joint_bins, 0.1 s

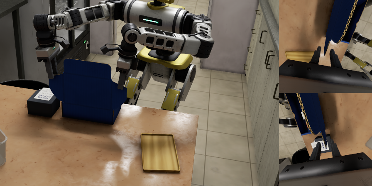R joints 90 14 -61 35 -107 107 -86, 602 -184 853, -6 11 -99, 96 27 -2, 30. L joints 94 22 -80 73 -86 96 -21, 527 85 853, 1 -12 -99, -95 -30 3, 30. Torso joints 225. Base. Camera 1663 689 1518, -80 -37 -48, -45 89 6

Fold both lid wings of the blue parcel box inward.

126 128 127 128 128 126 128 69 126 128 127 128 127 126 129 69 128 128 128 128
